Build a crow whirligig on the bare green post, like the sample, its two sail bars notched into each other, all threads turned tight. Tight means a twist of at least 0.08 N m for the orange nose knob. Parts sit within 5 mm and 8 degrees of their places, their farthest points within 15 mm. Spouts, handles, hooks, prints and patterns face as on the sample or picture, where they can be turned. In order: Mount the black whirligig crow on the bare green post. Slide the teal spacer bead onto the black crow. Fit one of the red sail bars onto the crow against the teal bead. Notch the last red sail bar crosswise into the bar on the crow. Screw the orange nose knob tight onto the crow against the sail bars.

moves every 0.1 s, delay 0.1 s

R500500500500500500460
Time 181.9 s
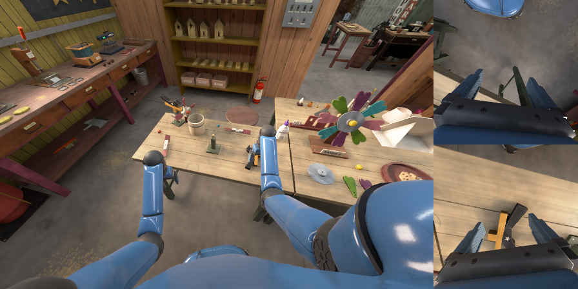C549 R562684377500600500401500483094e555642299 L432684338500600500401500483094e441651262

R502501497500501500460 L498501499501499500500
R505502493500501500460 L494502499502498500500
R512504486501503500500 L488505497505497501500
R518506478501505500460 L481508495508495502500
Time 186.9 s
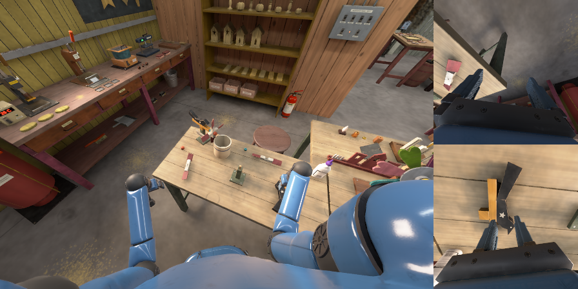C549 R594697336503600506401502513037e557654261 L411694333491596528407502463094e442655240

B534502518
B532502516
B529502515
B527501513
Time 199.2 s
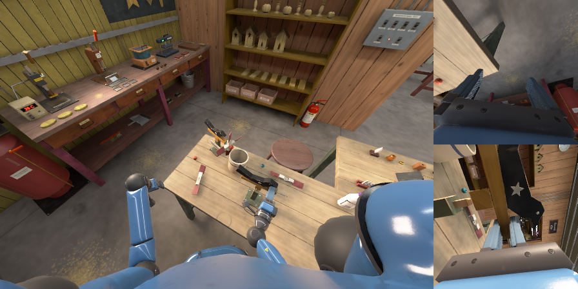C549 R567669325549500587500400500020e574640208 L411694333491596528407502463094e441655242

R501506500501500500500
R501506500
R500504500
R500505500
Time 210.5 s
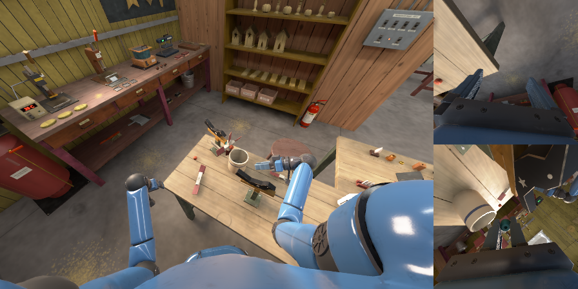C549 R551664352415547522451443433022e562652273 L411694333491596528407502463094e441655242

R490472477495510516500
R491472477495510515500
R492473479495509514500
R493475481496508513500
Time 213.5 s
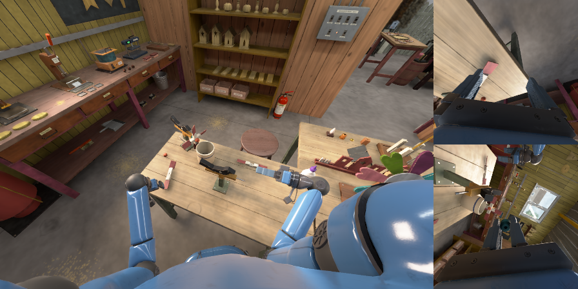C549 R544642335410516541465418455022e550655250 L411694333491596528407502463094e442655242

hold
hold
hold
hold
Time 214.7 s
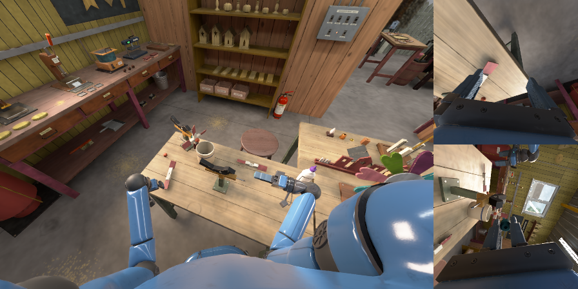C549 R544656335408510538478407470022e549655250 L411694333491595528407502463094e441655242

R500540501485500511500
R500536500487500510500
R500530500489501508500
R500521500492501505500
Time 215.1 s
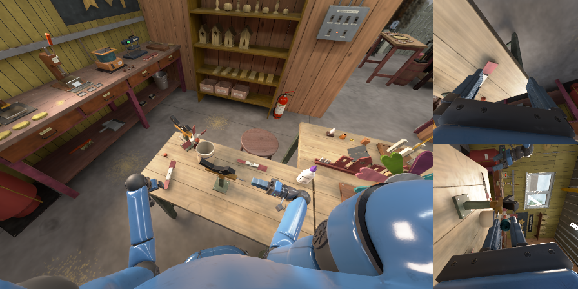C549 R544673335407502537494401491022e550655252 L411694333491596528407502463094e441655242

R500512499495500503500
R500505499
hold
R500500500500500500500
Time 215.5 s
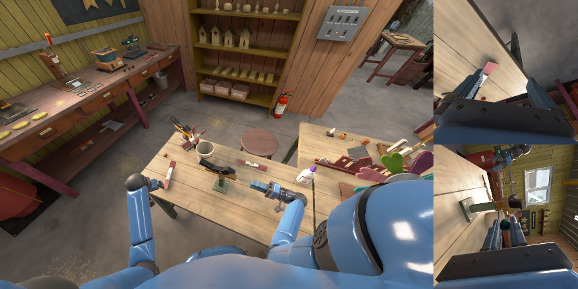C549 R544678335407500537498400497022e551655253 L411694333491596528407502463094e441655242

hold
R499499501
R495499502
R491498503499500499500
R488498504
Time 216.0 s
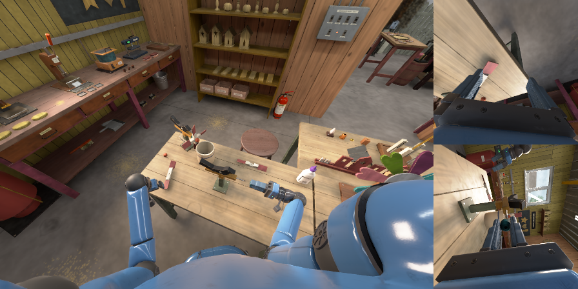C549 R543678336407501537498400497022e551655253 L411694333491596528407502463094e441655242

R488499504
R491499503
R494499503
R495500503
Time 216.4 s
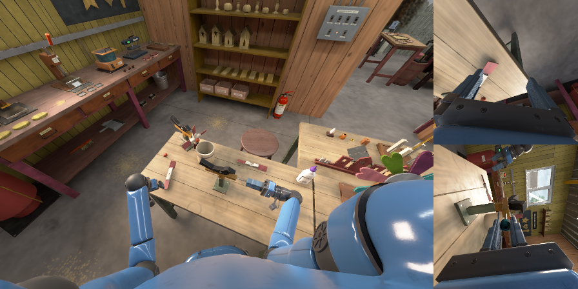C549 R538677337407501537498400498022e550655251 L411694333491596528407502463094e441655242

R495500502
R497500501
hold
hold
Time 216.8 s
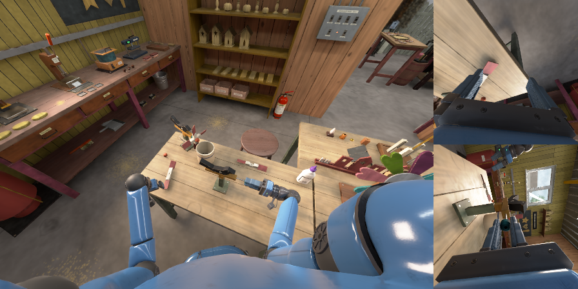C549 R536678338407501537498400498022e550655251 L411694333491596528407502463094e441655242

R490500504
R481500507
R478500508
R480500508
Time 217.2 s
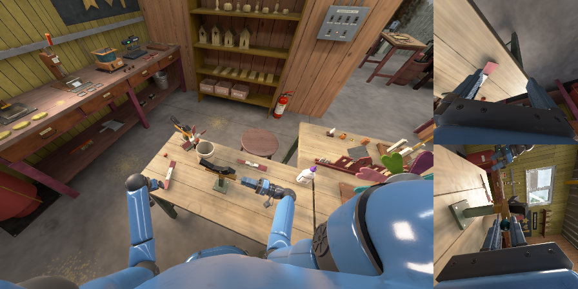C549 R531678340407501537498400498022e549655251 L411694333491596528407502463094e441655242

R486500506
R493500503500500500517
hold
hold
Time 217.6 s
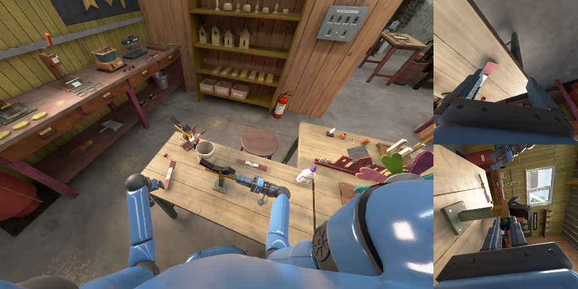C549 R526678342407501537498400498022e549655250 L411694333491595528407502463094e441655242

hold
hold
hold
R500499500
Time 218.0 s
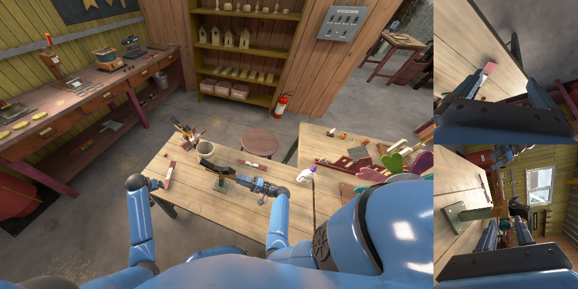C549 R526678342407501537498400498039e550655250 L411694333491596528407502463094e441655242

hold
hold
R504500498
R509500498499501499500
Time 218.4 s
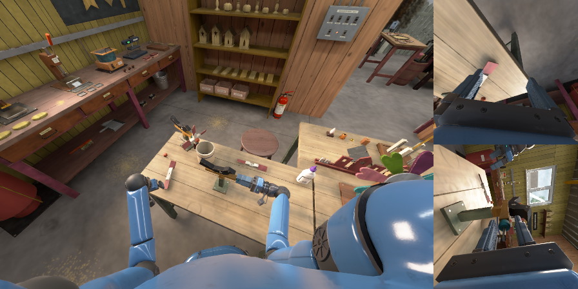C549 R526678342407501537498400498039e549655250 L411694333491596528407502463094e441655242

R513501500497502498500
R516501503494503498500
R518502510491505497500
R517503516488507495500
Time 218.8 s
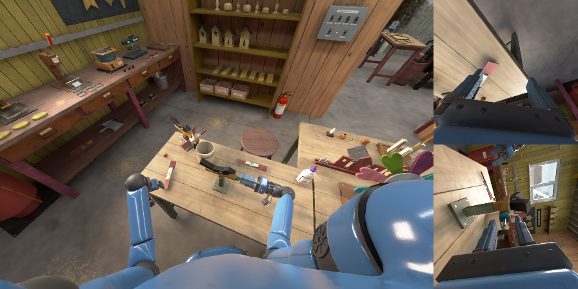C549 R532678343409507540495400505039e550655251 L411694333491596528407502463094e441655242

R515504519486509494500
R513506520485510494500
R512507520485510494500
R512509520485510494500
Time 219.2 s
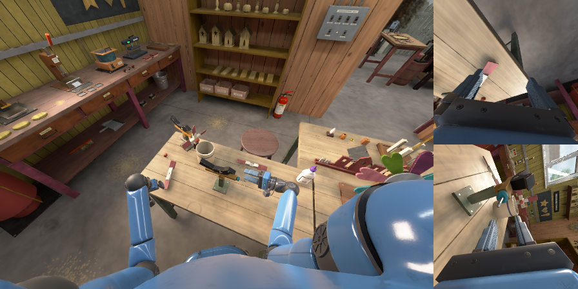C549 R539681351416524549489405528039e551655253 L411694333491596528407502463094e441655242

R512510520485510494500
R511511519485510494500
R510512518485510494500
R510512518485510493500
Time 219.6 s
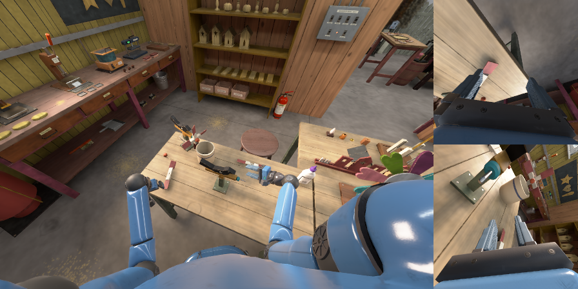C549 R544685360427543553486415551039e552655256 L411694333491595528407502463094e441655242

R509513517485510493500
R509513516486510493500
R509513515486510493500
R509512515486511493500
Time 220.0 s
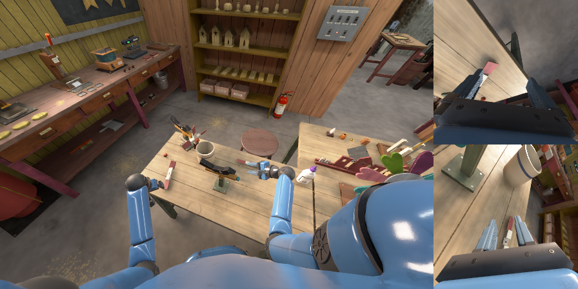C549 R548691368440562551487430570039e554655262 L411694333491596528407502463094e441655242

R508512515486511493500
R507511514486511493500
R508510514486511493500
R508510514486511493500
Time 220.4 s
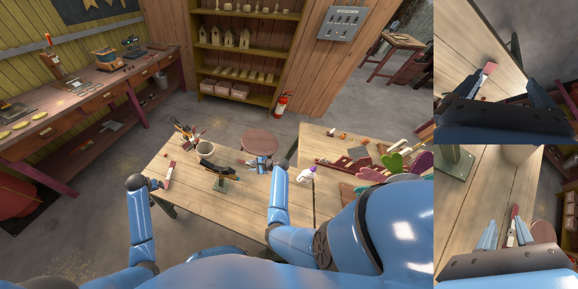C549 R551697374456578544494448585039e556653270 L411694333491595528407502463094e441655242

R508510514486511493500
R508510513487512493500
R508510512487512493500
R507509512487512493500
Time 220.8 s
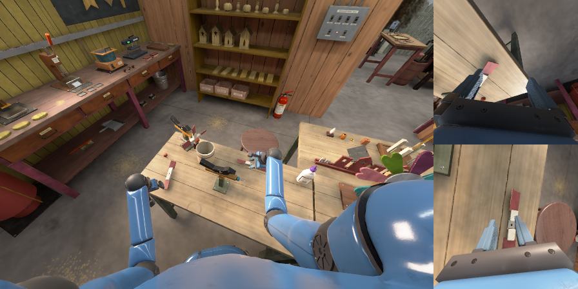C549 R555701380472590533506467594039e556650281 L411694333491596528407502463094e441655242

R507509512487512493500
R507509511487512493500
R506507509487511493500
R506506508487511493500
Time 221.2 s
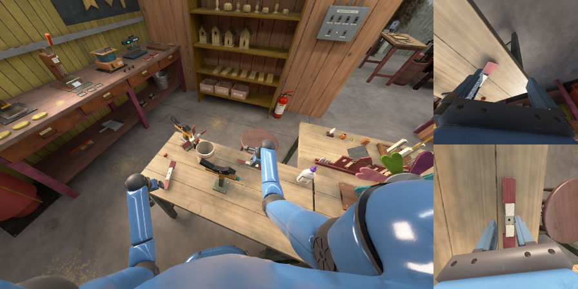C549 R558705386487597518521485597039e556645294 L411694333491595528407502463094e441655242

R505505506488510493500
R504503504490509494500
R503501502494506495500
R502500501497503497500
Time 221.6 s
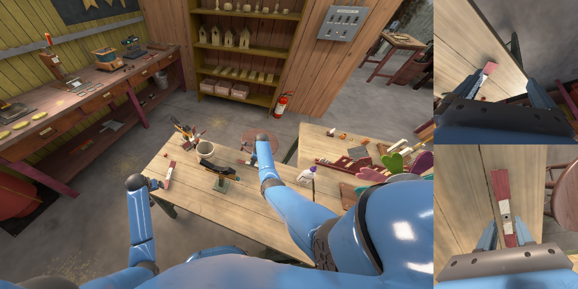C549 R560707388498600502534499594039e555636307 L411694333491596528407502463094e441655242

R501500500498502499500
hold
hold
hold
R499507500
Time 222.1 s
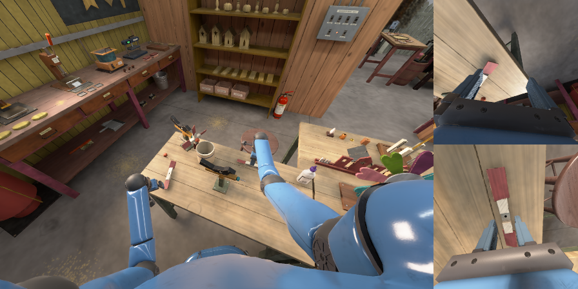C549 R560708389500600500536500593039e555634310 L411694333491596528407502463094e441655242

R499515500500499500500
R500520500
R500521500
R500516500
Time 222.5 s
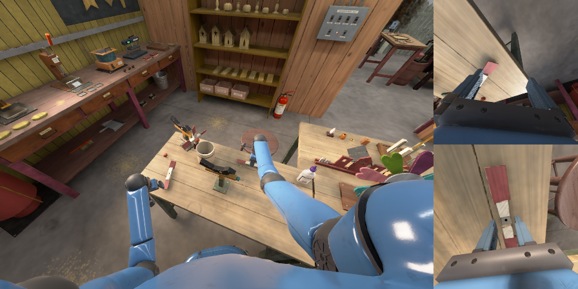C549 R560713388500600500536501593039e555632312 L411694333491596528407502463094e441655242

R500510500
hold
hold
R500500499
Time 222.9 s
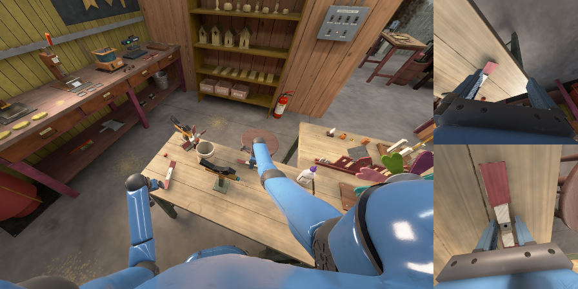C549 R560718388500600500536500593039e555630314 L411694333491596528407502463094e441655242

R500500499500500500475
hold
hold
hold
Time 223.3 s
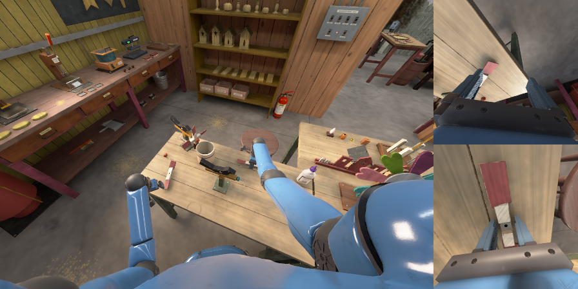C549 R560718388500600500536500593039e555630314 L411694333491596528407502463094e441655242

hold
hold
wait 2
R500497500
R500494500
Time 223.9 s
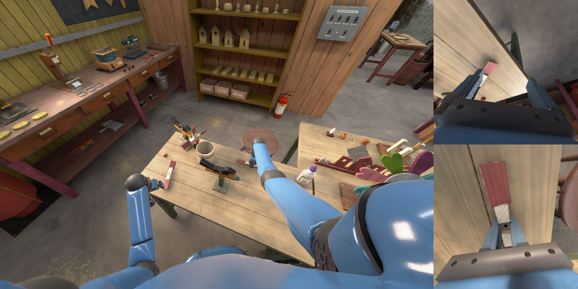C549 R560718388500600500536500593023e555630314 L411694333491596528407502463094e441655242

R499492498501500502500
R498490496502500504500
R498487493502501507500
R496485491503501510500
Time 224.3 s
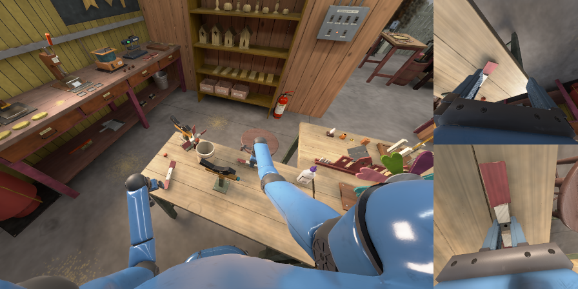C549 R560715387497600501536500593023e555634310 L411694333491596528407502463094e441655242

R495484487504500513500
R494484484505499515500
R493485482505499516500
R491486479505500517500
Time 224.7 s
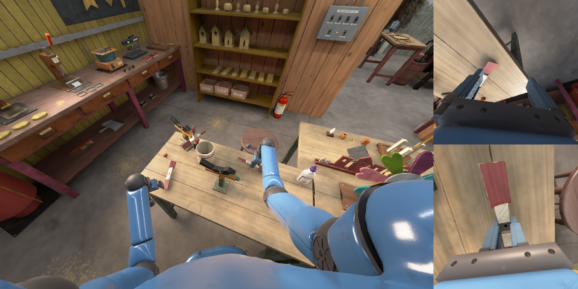C549 R558708382478597507536501593023e558641299 L411694333491596528407502463094e441655242

R491486478506500517500
R492486478506500517500
R492487477506500517500
R492487476506500517500
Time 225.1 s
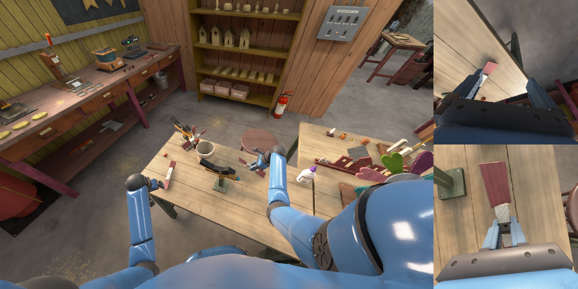C549 R554702373455588516535502594023e560648287 L411694333491596528407502463094e441655242

R492486476506500517500
R493486477506500517500
R494486477506501517500
R494485477506501517500
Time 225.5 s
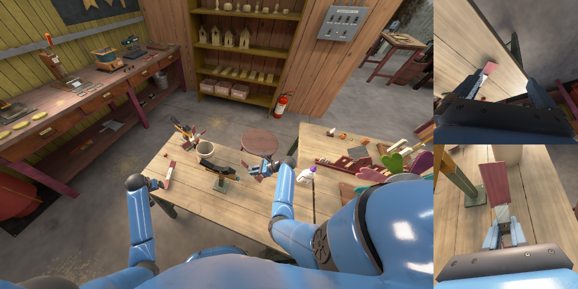C549 R551696362434571523535502594023e559652275 L411694333491596528407502463094e441655242

R493484476507500516500
R493484475507500516500
R492485475507500517500
R490485474507500517500
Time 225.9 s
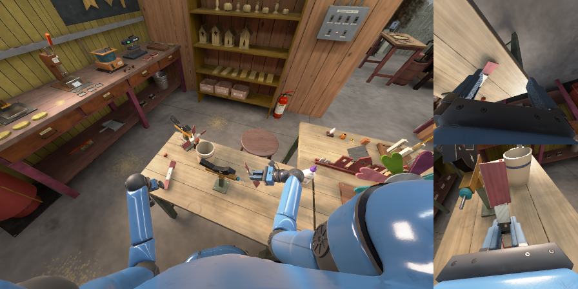C549 R548689352419550531536501593023e557654264 L411694333491596528407502463094e441655242

R489485474507500517500
R489486473506500516500
R489488474506500515500
R489489476506500514500
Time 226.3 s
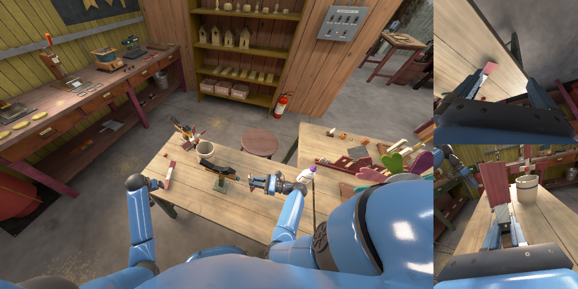C549 R543682340410525535536500593023e552655254 L411694333491596528407502463094e441655242

R490491481504500512500
R492493485503500509500
R495495490502500506500
R497497494502500504500
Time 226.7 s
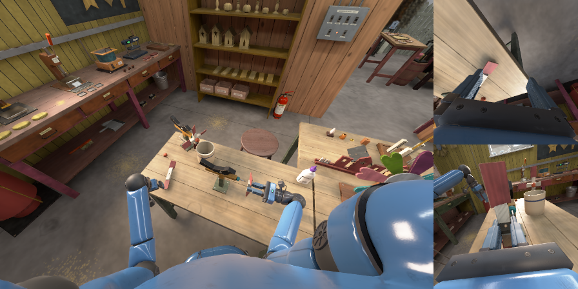C549 R539678331407506537537500593023e547655248 L411694333491596528407502463094e441655242

R499499497501500502500
hold
hold
R500500505
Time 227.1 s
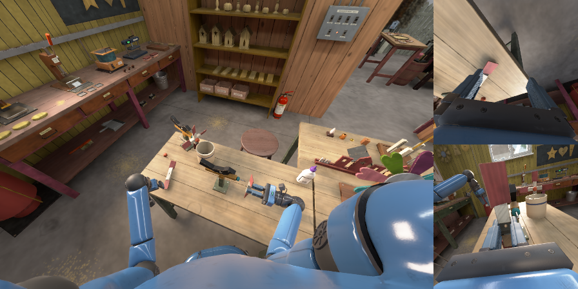C549 R539677330407501537537500593023e546655247 L411694333491596528407502463094e441655242

R500500510500500501500
R501500511
R502501511
R502501511501500501500
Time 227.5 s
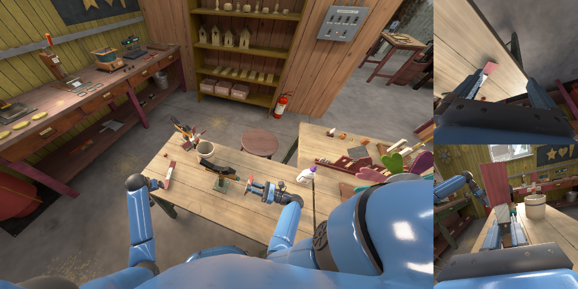C549 R539678333407500537537501593023e548655249 L411694333491596528407502463094e441655242

R500500510
R498500507
R496500504
R494500502
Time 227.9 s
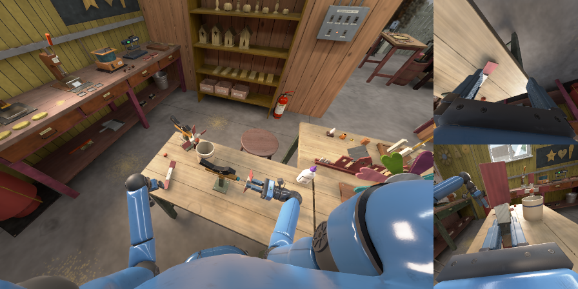C549 R539678337407499536536500593023e550655252 L411694333491596528407502463094e441655242

R494500501
R496500501
hold
hold
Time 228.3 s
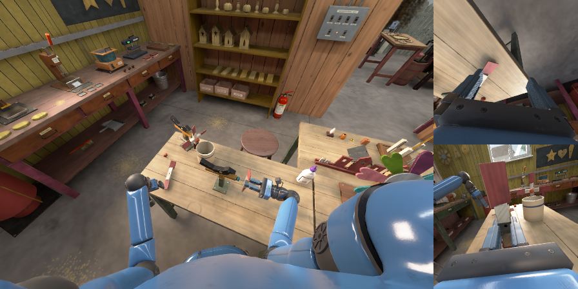C549 R536678338407499537537500593023e550655252 L411694333491596528407502463094e441655242

hold
R495499502
R489499504
R487500504
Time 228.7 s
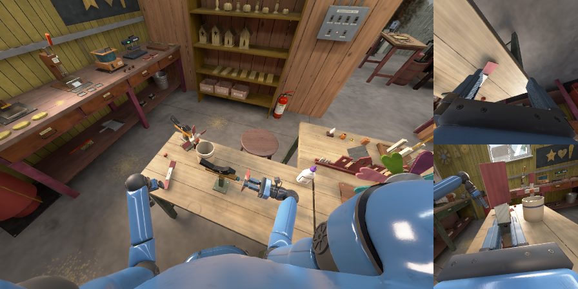C549 R535678339407499537537500593023e550655252 L411694333491596528407502463094e441655242

R488500504
R492500504
R495499503500500500516
hold
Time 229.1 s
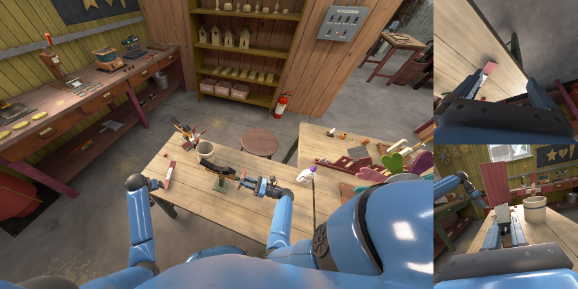C549 R530678340407499537537500593023e550655251 L411694333491596528407502463094e441655242

hold
hold
R499500500
hold
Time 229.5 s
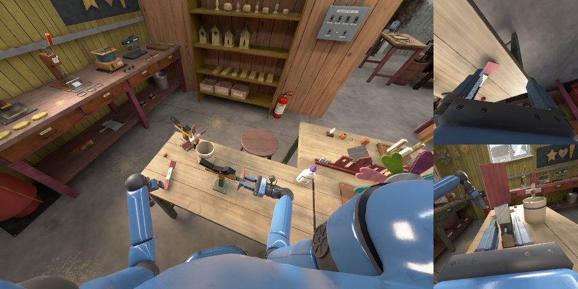C549 R530678341407499537537500593039e550655251 L411694333491596528407502463094e441655242

hold
hold
R505500498
R510499496
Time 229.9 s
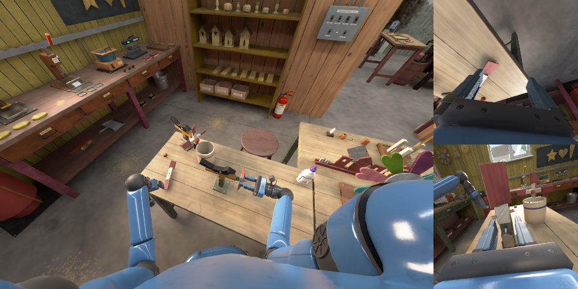C549 R530678341407499537537500593039e550655251 L411694333491596528407502463094e441655242

R514496497502498499500
R516492498503495498500
R516488502504492496500
R514485507506489494500
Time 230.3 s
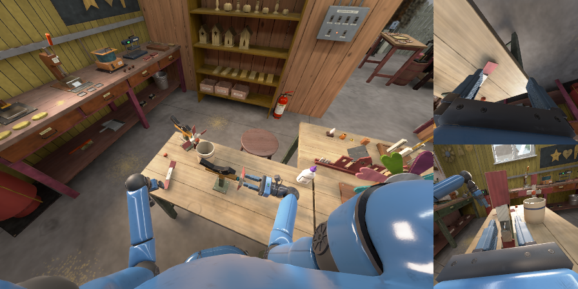C549 R536676340405500532532496595039e551655254 L411694333491595528407502463094e441655242

R508485514507487492500
R502486520507486491500
R496488527507485491500
R489492532507486490500
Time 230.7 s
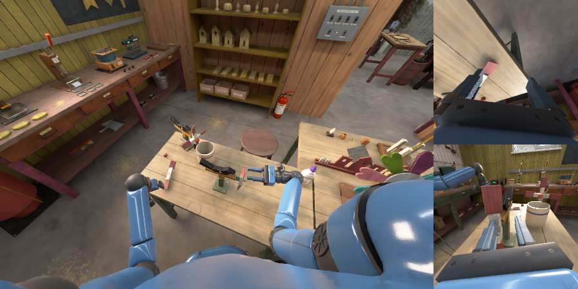C549 R539669347401510513511483598039e558654267 L411694333491595528407502463094e441655242

R481494536506487489500
R474495537505488489500
R468497535505488489500
R463498532505489490500
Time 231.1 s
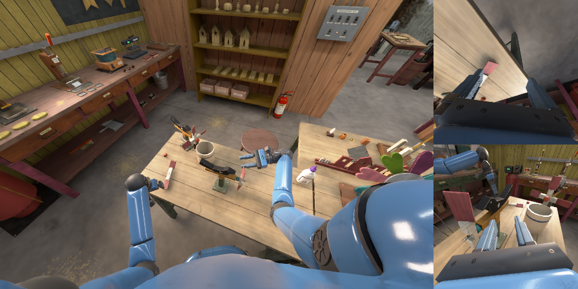C549 R530667362403525494488475596039e562647287 L411694333491595528407502463094e441655242

R458497528505490490500
R455498523505490490500
R453498517505490490500
R452499513505491490500
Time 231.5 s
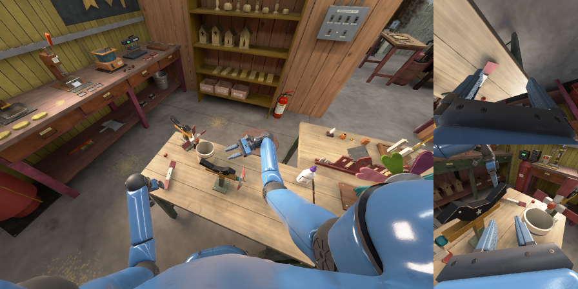C549 R511666374411540480467471590039e557638304 L411694333491596528407502463094e441655242

R450499509505491491500
R449499505505491491500
R450500500505491491500
R450502495505490491500
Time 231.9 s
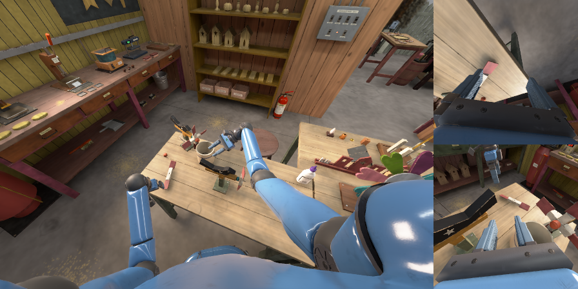C549 R488666377421554472450471582039e545631314 L411694333491596528407502463094e441655242

R450503491506490490500
R451504487506491490500
R454507483507492490500
R456509480507491489500
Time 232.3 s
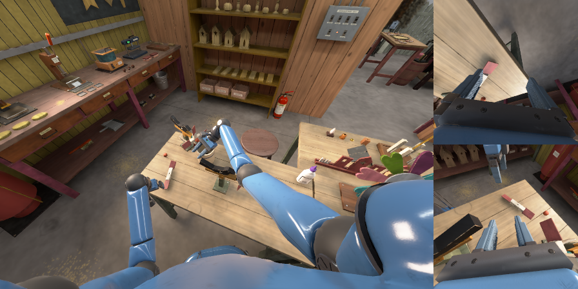C549 R466668373435568466435473571039e531625317 L411694333491596528407502463094e441655242

R459513477508491489500
R465517475509491488500
R473522476510492488500
R481526478511492488500
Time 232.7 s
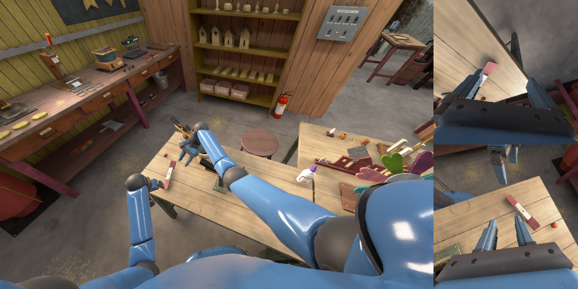C549 R449675362453582468421478557039e518623313 L411694333491596528407502463094e441655242

R492530482511492488500
R501531486511492488500
R508532491511492488500
R513532494512492489500
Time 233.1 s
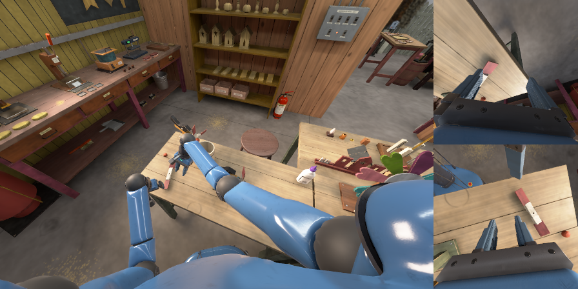C549 R446688355473594478411485543039e511627305 L411694333491596528407502463094e441655242

R518531498512491489500
R521530500511490489500
R520525501509491490500
R518521501508492491500
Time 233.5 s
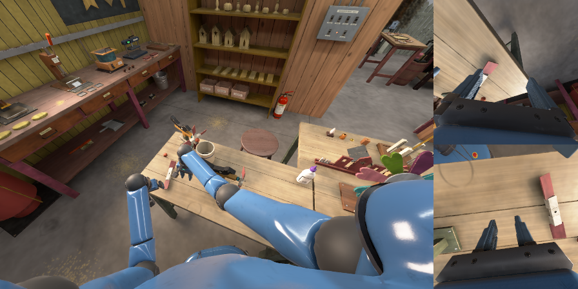C549 R454702354492599492404494528039e510631299 L411694333491596528407502463094e441655242

R513514502506494494500
R508509501503496496500
hold
R501500500501500500500
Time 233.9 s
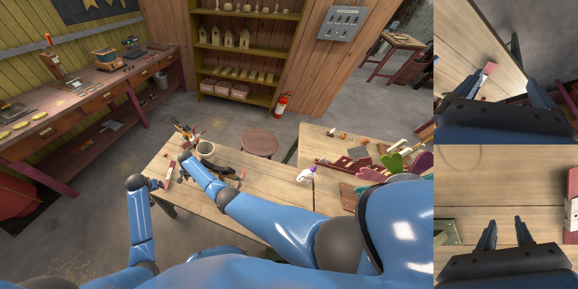C549 R459708355500600499402501520039e511633297 L411694333491596528407502463094e441655242

hold
hold
hold
B504502503
